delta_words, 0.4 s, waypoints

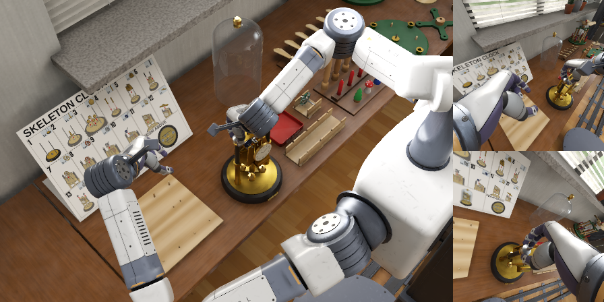R 5 1063 814, -1 100 0, -30 0 95, 19, tips 14 29 124, 24 63 125, 6 63 125, -10 42 56, -22 42 51. L -164 959 667, 54 82 19, 34 0 -94, 21, tips 16 -22 124, 15 -72 126, 6 -43 74, -10 -40 66, -22 -39 59. Base. Camera 1322, -2 81 59, 100 2 0

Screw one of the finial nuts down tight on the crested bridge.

R up 3 away 1 ccw 26 open 9t501496500i500505500m500504500r500499500l501499501 L right 1t500500500i500500500m500500500r500500500l500500500
